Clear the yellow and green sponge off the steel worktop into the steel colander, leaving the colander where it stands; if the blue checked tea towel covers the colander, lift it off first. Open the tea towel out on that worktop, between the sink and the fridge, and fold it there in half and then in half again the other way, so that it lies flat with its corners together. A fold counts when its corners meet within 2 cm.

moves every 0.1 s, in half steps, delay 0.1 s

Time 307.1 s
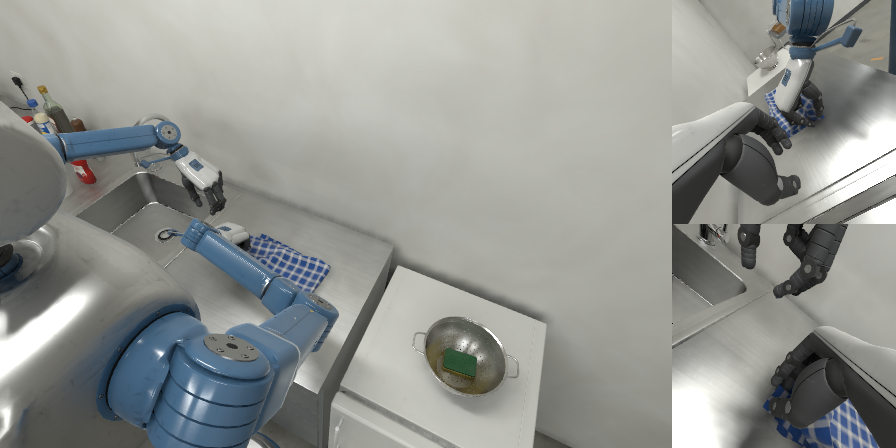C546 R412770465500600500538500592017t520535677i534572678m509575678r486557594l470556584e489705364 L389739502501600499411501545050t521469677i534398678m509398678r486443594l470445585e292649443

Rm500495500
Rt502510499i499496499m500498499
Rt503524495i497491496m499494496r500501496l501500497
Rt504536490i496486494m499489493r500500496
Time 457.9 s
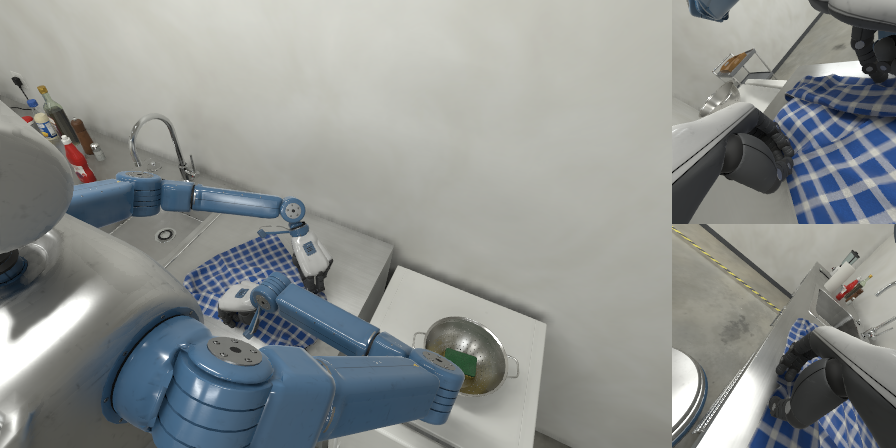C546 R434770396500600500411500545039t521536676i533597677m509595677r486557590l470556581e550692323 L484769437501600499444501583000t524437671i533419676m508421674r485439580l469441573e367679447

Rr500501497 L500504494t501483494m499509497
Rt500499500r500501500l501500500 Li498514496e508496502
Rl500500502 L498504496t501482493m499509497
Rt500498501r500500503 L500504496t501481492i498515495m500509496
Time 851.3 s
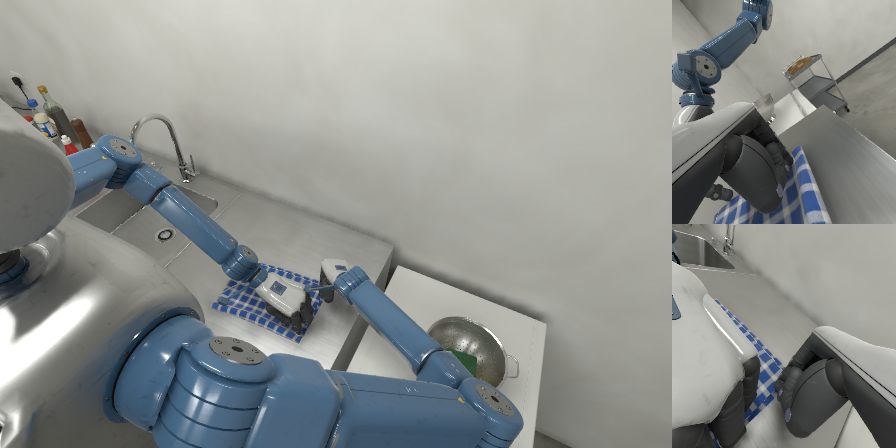C546 R496768425479598501494498600000t530562614i525568677m509562606r486557594l469555585e565679301 L478768395531594484416535542000t530437614i524431677m509438605r485442594l469445585e353660457

R500502494
R506506490 Li499496501
R505510488
R502510492 Li499495502
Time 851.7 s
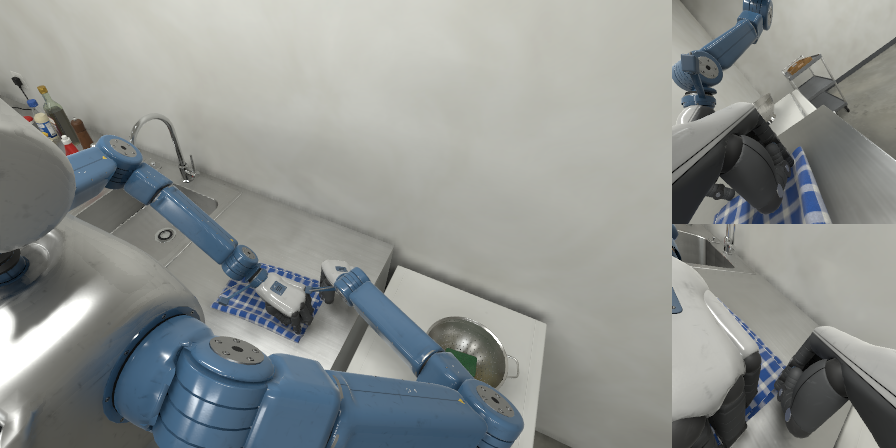C546 R497769423479598501494498600000t530562614i525568677m509562606r486557594l469555585e565679300 L478768395531594484416535542000t530438614i525434676m509438605r485442594l469445585e353660457

R498512496
R496512498
hold
hold
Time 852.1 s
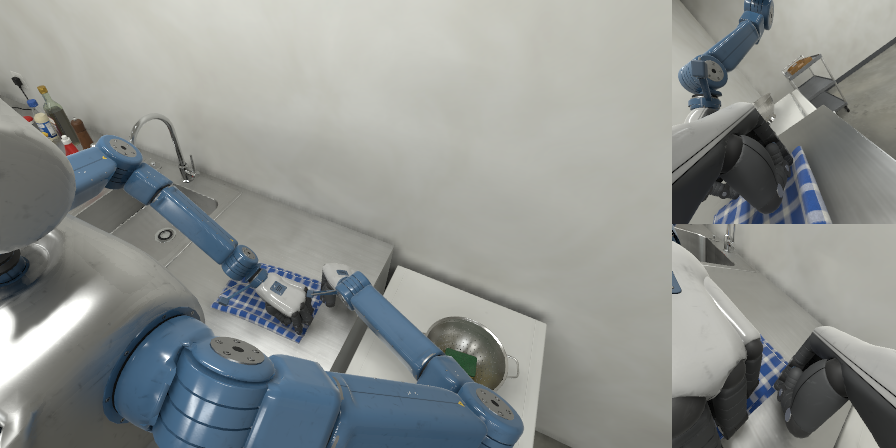C546 R498771423479598501494498600000t530562614i525567677m509562606r486557594l469555585e565680300 L478768395531594484416535542000t530437614i524430678m509438605r485442594l469445585e353660457

R498504500i499502500 Li500501500
R500504502
R500502504i499503501
R502502504500502498500 Li500501500
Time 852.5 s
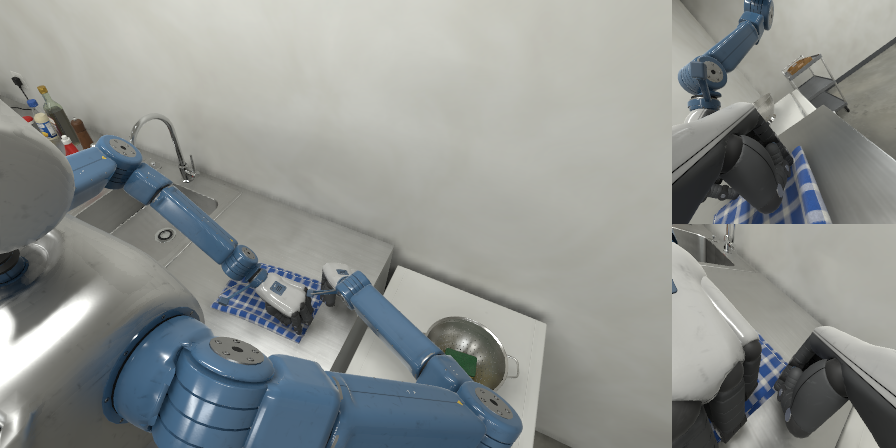C546 R498771424478598501494498600000t530562614i525566676m509562606r486557594l469555585e565680300 L478768395531594484416535542000t530437614i524431677m509438605r485442594l469445585e353660457

R502502504
R502502504
R502502506i499505501
R502502506
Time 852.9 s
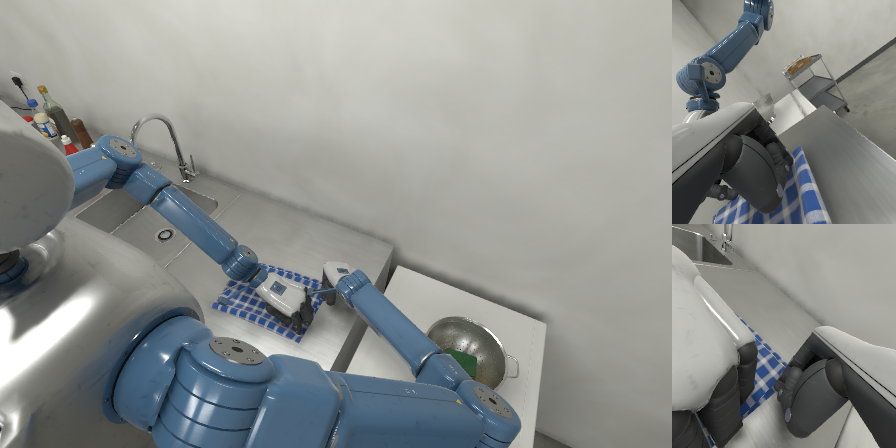C546 R498771425479598501495497600000t530562614i525565676m509562606r486557594l469555585e565680301 L478768395531594484416535542000t530437614i524431677m509438605r485442594l469445585e353660457

Ri499506502
Ri499507502
Ri499505502 Li500501500
Ri499504501
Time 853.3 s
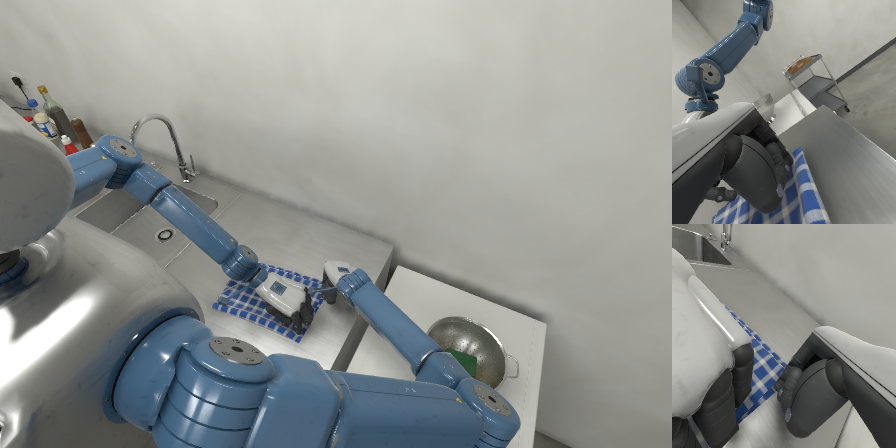C546 R499771425479598501495498600000t530562614i525566675m509562606r486557594l469555585e565680301 L478768395531594484416535542000t530437614i524431677m509438605r485442594l469445585e353660457

Ri499501501
R500502502i500499500
R500502504i500498499
R500502504i500499499
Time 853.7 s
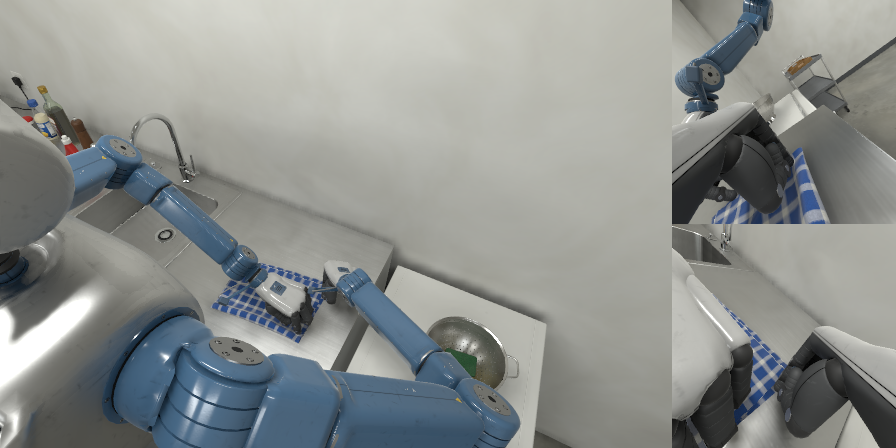C546 R499771426479598501495497600000t530562614i525564675m509562606r486557594l469555585e565680302 L478768395531594484416535542000t530437614i525433677m509438605r485442594l469445585e353660457

R500500504i500499500
R500500502i500499500
R500500502i500499500 Li500498501
R500500502
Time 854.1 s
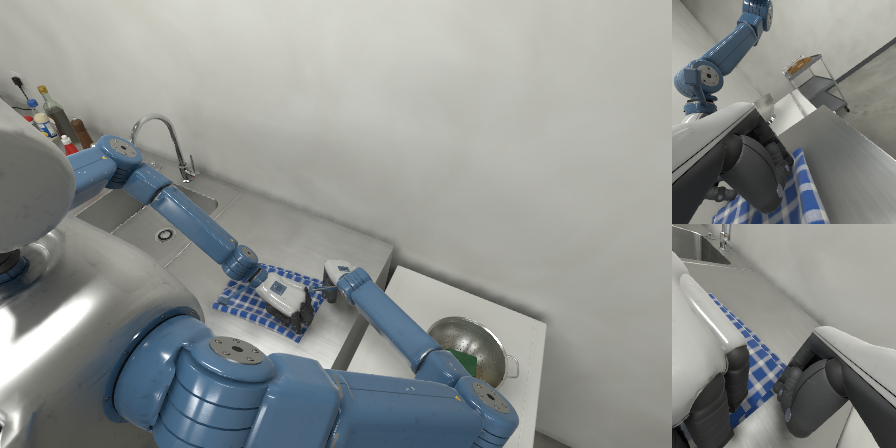C546 R499772427479598501495498600000t530562614i526560674m509562606r486557594l469555585e564680302 L478768395531594484416535542000t530437614i525433677m509438605r485442594l469445585e353660457

hold
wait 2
R498500500 L498500500
R498502502 L498502500i499501500
R498502504i499502501
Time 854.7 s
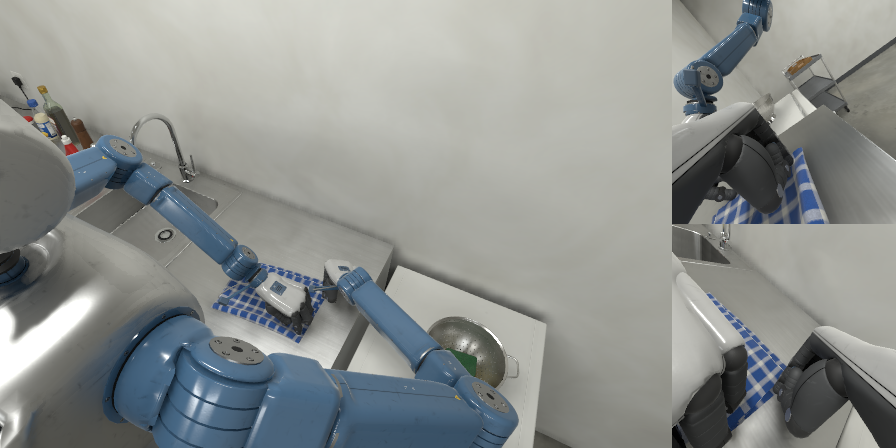C546 R499772427479598501495498600000t530562614i526559673m509562606r486557594l469555585e564680303 L478768395531594484416535542000t530437614i525431677m509438605r485442594l469445585e353660457

R498500504i499503501 L498500498
R500500506i499505502
R500500506
R500500506i499506502
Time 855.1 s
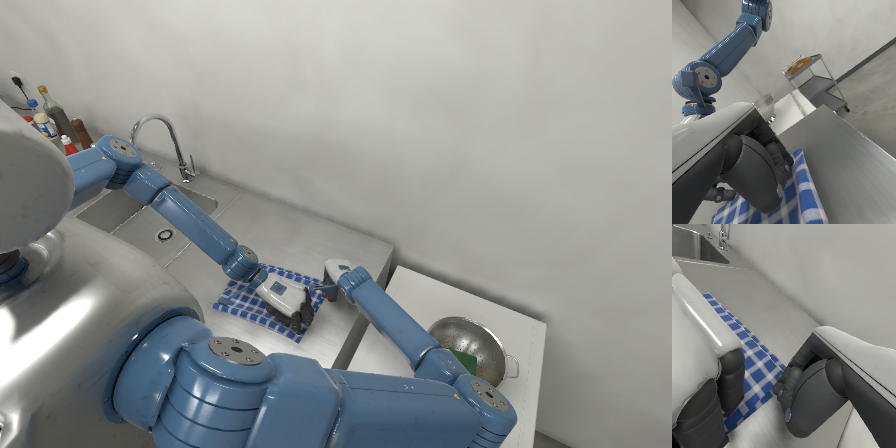C546 R499772428479598501495498600000t530562614i526557672m509562606r486557594l469555585e564680304 L478768395531594484416535542000t530437614i524433677m509438605r485442594l469445585e353660457

R500500506i499506502
R500500506
R500500506
Li499498501
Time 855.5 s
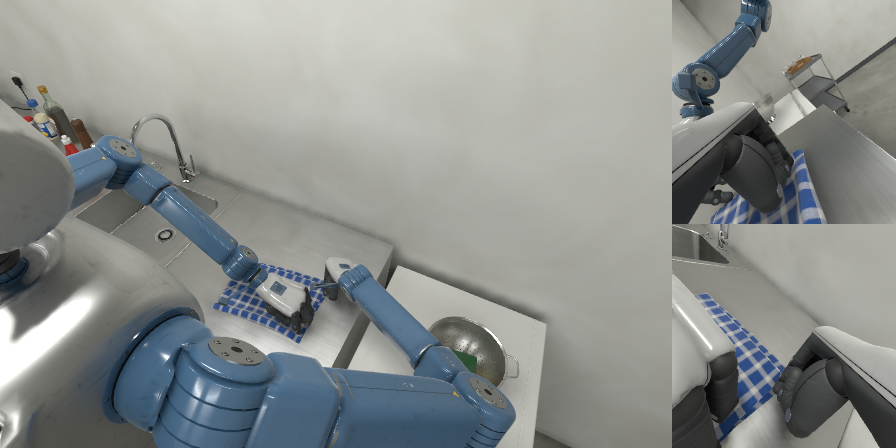C546 R500772430479598501495498600000t530562614i526558672m509562606r486557594l469555585e564680305 L478768395531594484416535542000t530437614i525433677m509438605r485442594l469445585e353660457

Ri499504502
Ri499503502
Ri499502502
R498500498i499502501
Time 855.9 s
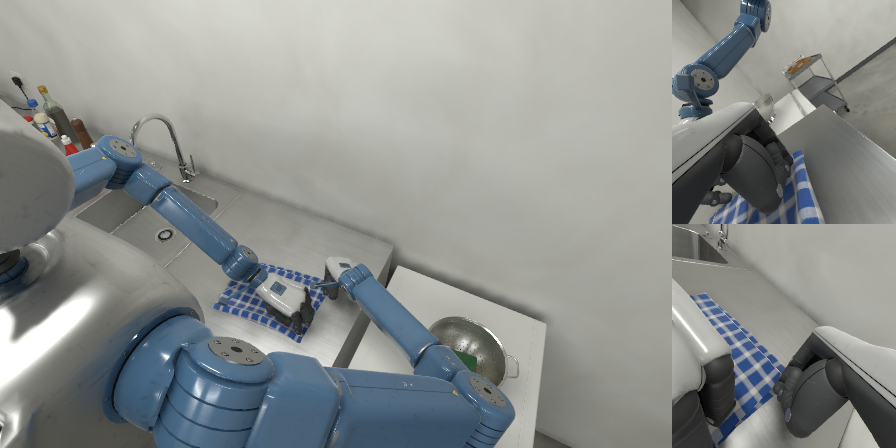C546 R500772430479598501495498600000t530562614i526558672m509562606r486557594l469555585e564680305 L478768395531594484416535542000t530437614i524431677m509438605r485442594l469445585e353660457

hold
Li500501500
Ri499504501 L498496498
L498488500
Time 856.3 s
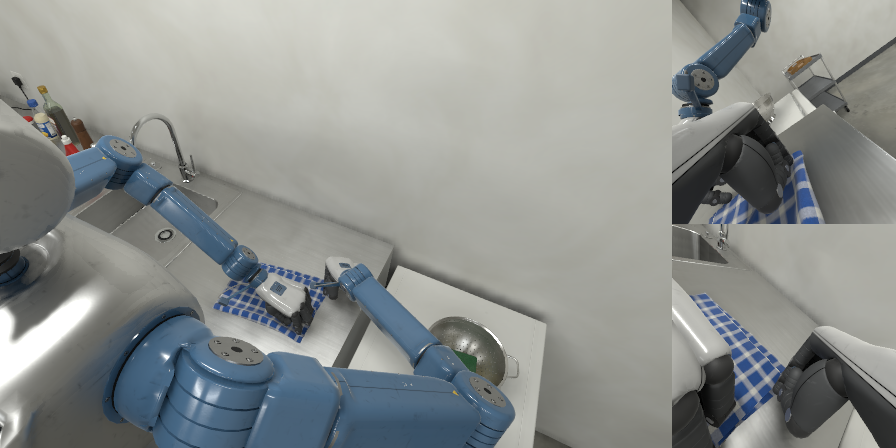C546 R500772430479598501495498600000t530562614i526558672m509562606r486557594l469555585e564680305 L478768395531594484416535542000t530437614i524431677m509438605r485442594l469445585e353660457

Ri499503502 L500480504
Ri499502501 L507480516
Ri500501501 L511486525
L514494531
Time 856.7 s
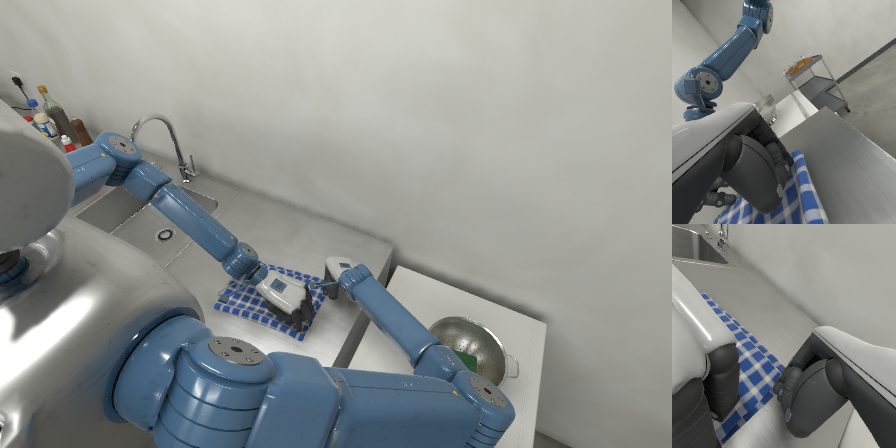C546 R500772430479598501495498600000t530562614i526559673m509562606r486557594l469555585e564680305 L479765396531594484416535542000t530437614i525433677m509438605r485442594l469445585e353658458

L512498533
L507506524
L502514508
L498516500
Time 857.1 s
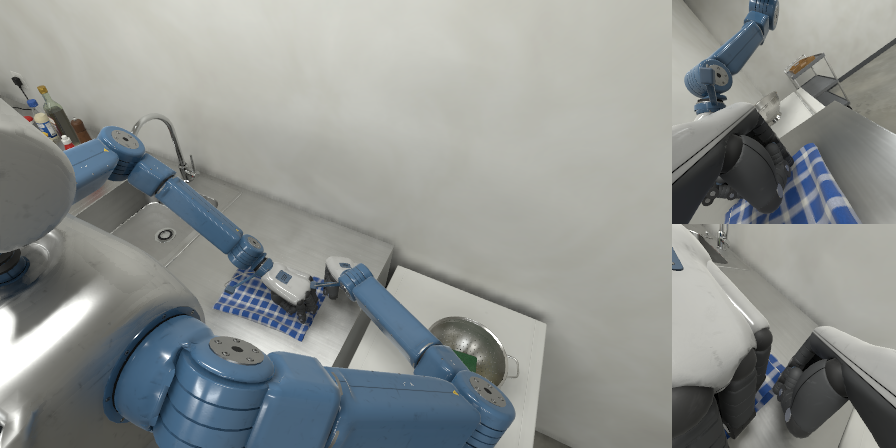C546 R500772430479598501495498600000t530562614i526558673m509562606r486557594l469555585e564680305 L481765403531594484416535542000t530437614i525433677m509438605r485442594l469445585e356655459

Ri499502501 L496514498
R498500500 L498508498
R498502504i499502501
R500502506i499503501
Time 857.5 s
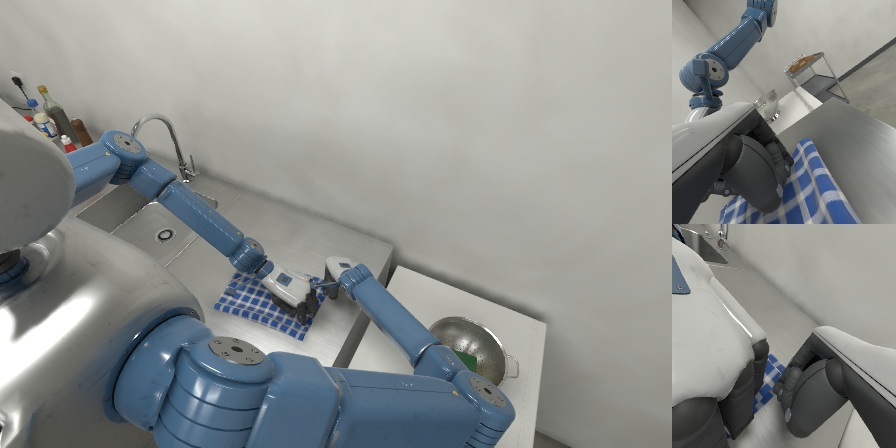C546 R500772431479598501495498600000t530562614i526558673m509562606r486557594l469555585e564680306 L482768403531594484416535542000t530437614i525433677m509438605r485442594l469445585e356657458

R500500506
R500500506i499505502
R500500506i498506502
Ri498506503
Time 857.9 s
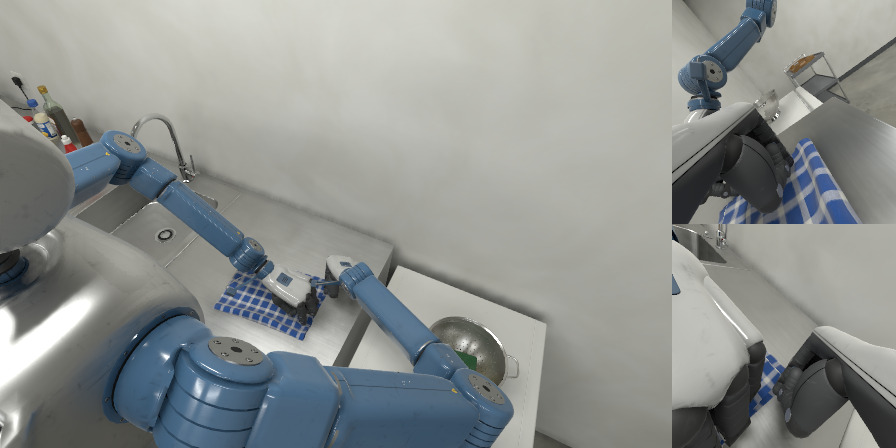C546 R501772432479598501495498600000t530562614i527556672m509562606r486557594l469555585e564680306 L482768403531594484416535542000t530437614i525433677m509438605r485442594l469445585e356657458

Li500498501
hold
Ri498506502
Ri498507502
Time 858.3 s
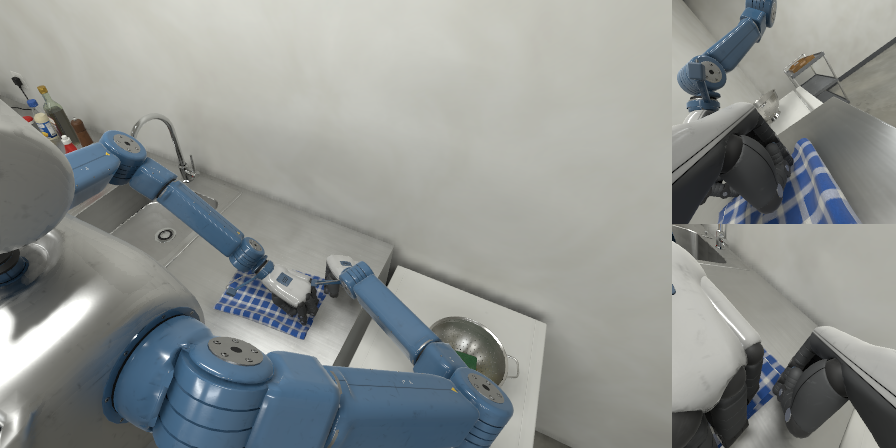C546 R501772432479598501495498600000t530562614i526557672m509562606r486557594l469555585e564680307 L482768403531594484416535542000t530437614i524431677m509438605r485442594l469445585e356657458

Ri498507503
Ri498507503 L498492498
L496484498
L496478502i500501500
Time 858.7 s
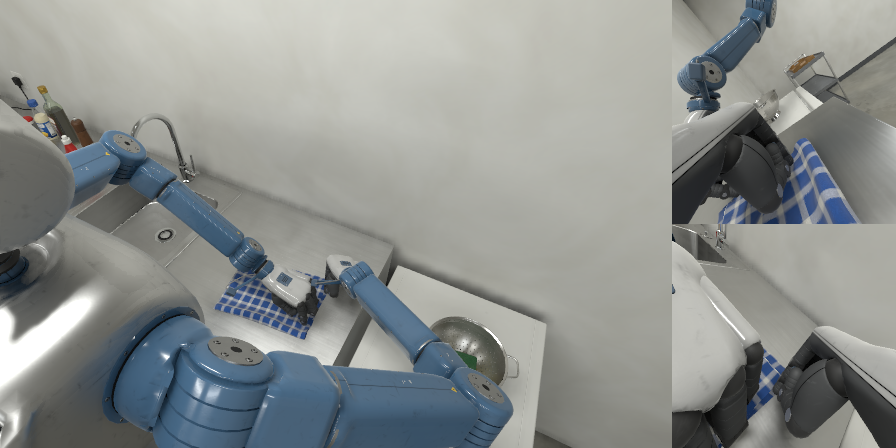C546 R501772432479598501495498600000t530562614i526558672m509562606r486557594l469555585e564680307 L482768403531594484416535542000t530437614i525431677m509438605r485442594l469445585e356657458

L494476506
R496494496i499504502 L489468517
R498488492 L483462527
R498480492i499501501 L482460537500498502500
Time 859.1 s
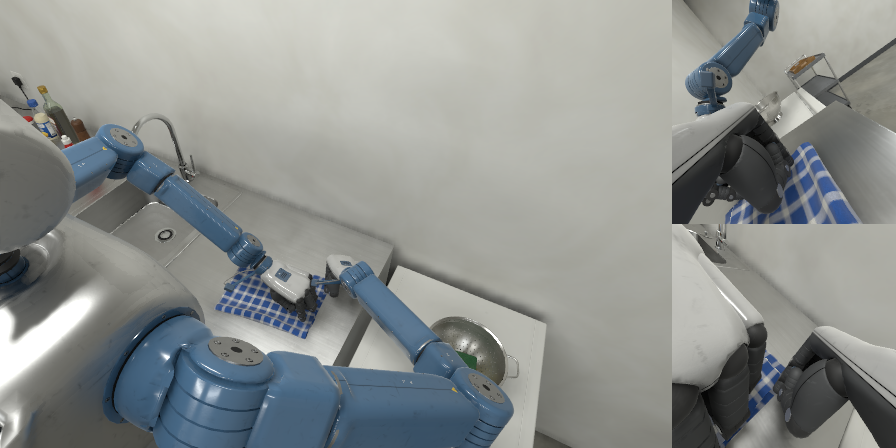C546 R501772432479598501495498600000t530562614i526561674m509562606r486557594l469555585e564680307 L480763405531594484416535542000t530437614i525433677m509438605r485442594l469445585e355652459

R502476492i499502501 L478464541500492502500
R512468495i499504502e514474503 L474472553500482504500
R518462497502498500500 L469480564500474504500
R516468499506490502500i499503501 L467484572500472504500
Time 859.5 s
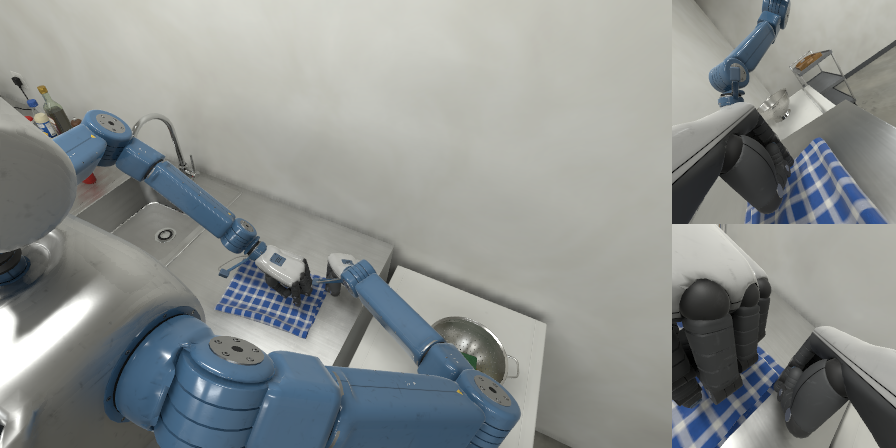C546 R502767431479598502495497600000t530562614i525565676m509562606r486557594l469555585e566677305 L476756414530594487413533537000t530437614i525433677m509438605r485442594l469445585e348644461

R512484497510484502500 L467486574500470504500
R510492500514476503500 L469484574502470506500
R508496500516472503500 L469484570502470506500
R512494501516476503500 L475486561502474504500
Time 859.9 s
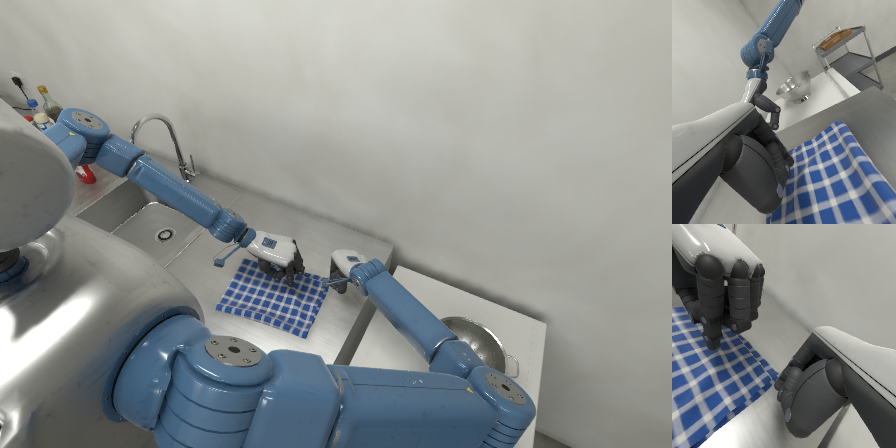C546 R505763431478597506484490598000t530562614i524568677m509562606r486557594l469555585e569671303 L469753430529595493406530517000t530437614i525433677m509438605r485442594l469445585e335643461

R508496500514478503500 L476490549502478504500
R508498500514480503500e507480518 L482490543502482502500
R510498502512482503500e500500506 L486492533502486502500
R508500500512484501500 L489494523502490502500
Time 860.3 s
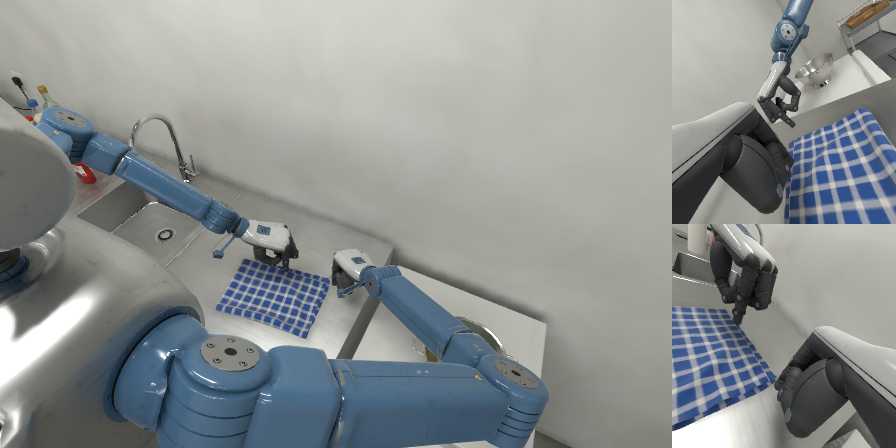C546 R508762432474596513467479592000t530562614i524568677m509562606r486557594l469555585e572664305 L465750443527596499404527501000t530437614i525433677m509438605r485442594l469445585e326642459

R506496502512484501500 L493492516502492502500
R506498500512480503500 L494494510
R508498502516476503500
R510500502518472503500
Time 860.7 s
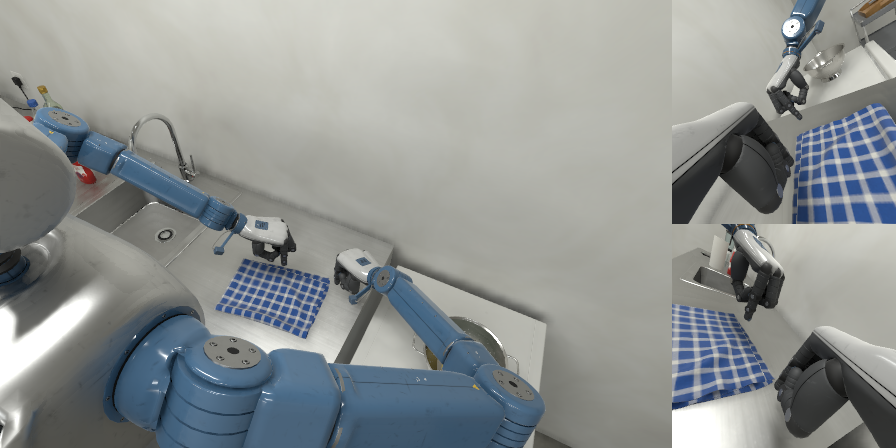C546 R509762433471594517456471585000t530562614i524568677m509562606r486557594l469555585e570670302 L463749447526597501404526495000t530437614i525433677m509438605r485442594l469445585e324642459

R512500501520470503500 L498500498
R512500501520470503500
R510500502518470503500
R510500502518472503500
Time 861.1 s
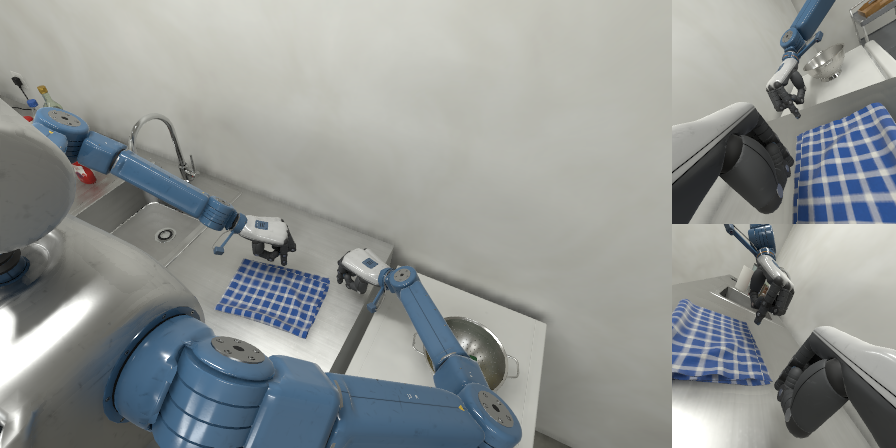C546 R512762434464590524440458568000t530562614i524568677m509562606r486557594l469555585e564682300 L463749447526597501404526495000t530437614i525433677m509438605r485442594l469445585e324642459

R510500504518474503500
R508500502514476503500
R504498502510482502500
R500498500504490502500
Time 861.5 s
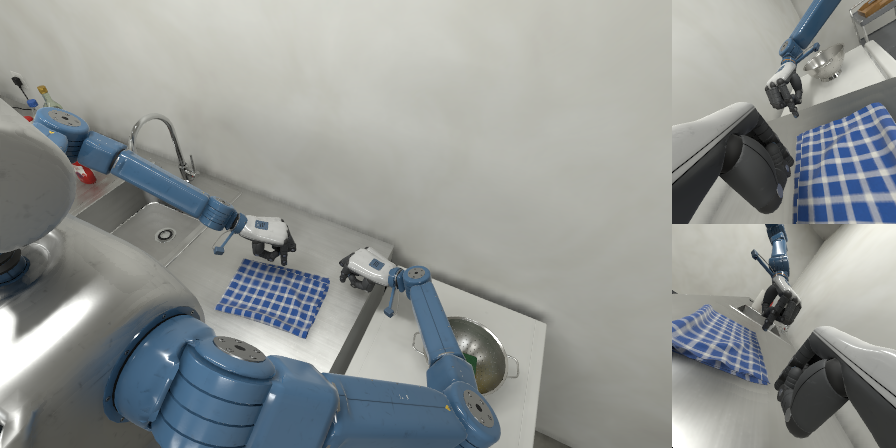C546 R514762435457586528430448549000t530562614i524568677m509562606r486557594l469555585e559688304 L463749447526597501404526495000t530437614i525433677m509438605r485442594l469445585e324642459

R498498498500496500500
R498498498
hold
hold
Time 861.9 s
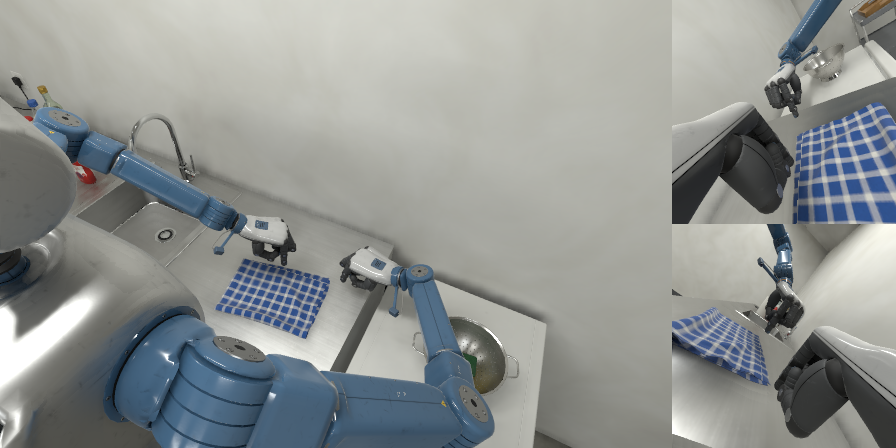C546 R515762435455585528428447545000t530562614i524568677m509562606r486557594l469555585e558689306 L463749447526597501404526495000t530437614i525433677m509438605r485442594l469445585e324642459

hold
hold
R500500498 L500498498
hold
R498498498
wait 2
R496498496496506498500 L504500496500504498500
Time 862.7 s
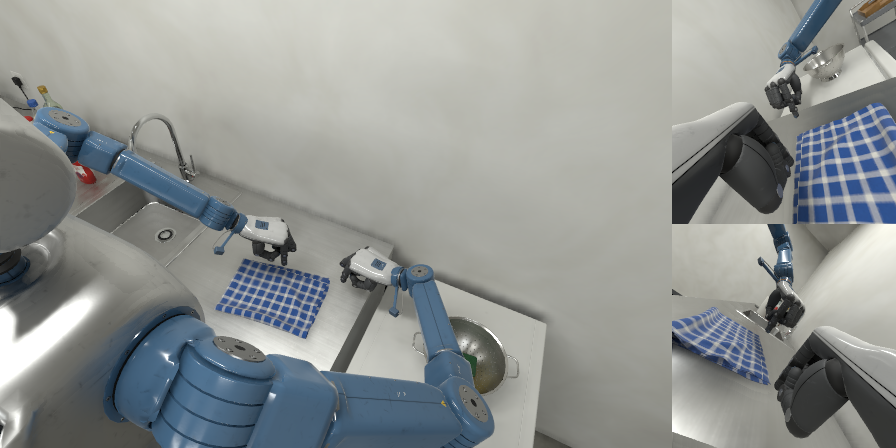C546 R515762435455585528428447545000t530562614i524568677m509562606r486557594l469555585e558689306 L463749447526597501404526495000t530437614i525433677m509438605r485442594l469445585e324642459

R492496494492512498500 L510502496500508496500
R490496492488518499500 L518506497498512494500
R488496491484524497500 L524508497498516492500
R485496489482528497500e523470479 L528508497498520490500
